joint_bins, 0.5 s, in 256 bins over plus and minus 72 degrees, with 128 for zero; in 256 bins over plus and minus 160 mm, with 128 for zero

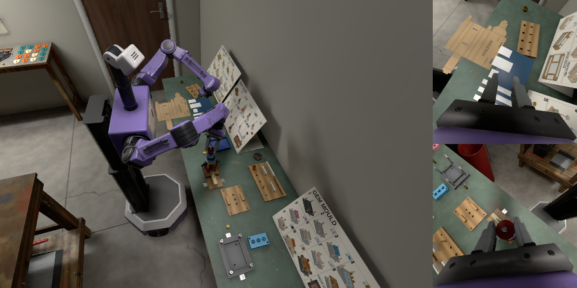R joints 132 15 48 97 -7 -124 40, 424 -163 221, -30 -50 -81, -86 51 0, 39. L joints 130 43 48 108 -27 -131 32, 436 308 205, -23 51 -83, 91 41 0, 30. Torso joints 730. Base. Camera 296 -880 1171, 13 61 -78, 99 -16 4

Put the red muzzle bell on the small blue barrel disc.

128 128 128 128 128 128 128 145 128 128 128 128 128 128 128 83 128 128 128 128
